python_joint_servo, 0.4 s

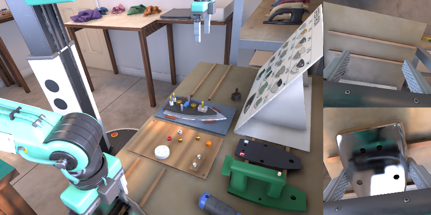R joints -31 59 6 99 57 -69 25, 326 -584 822, -1 0 -100, 34 94 -1, 96. L joints 82 23 -105 102 -101 74 -118, 515 43 987, -1 0 -100, 33 94 0, 91. Torso joints 802. Base. Camera 528 -794 1254, -20 79 -58, 98 17 -11
right.servo_j([-0.534, 1.028, 0.098, 1.722, 0.993, -1.205, 0.433])
right.gripper.move(0.096)
left.servo_j([1.427, 0.409, -1.833, 1.779, -1.767, 1.292, -2.062])
left.gripper.move(0.091)
torso.move(0.802)
base.move(0.000, 0.000, 0.000)

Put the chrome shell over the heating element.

right.servo_j([-0.586, 1.058, 0.163, 1.778, 1.021, -1.233, 0.456])
right.gripper.move(0.090)
left.servo_j([1.427, 0.410, -1.834, 1.780, -1.767, 1.291, -2.061])
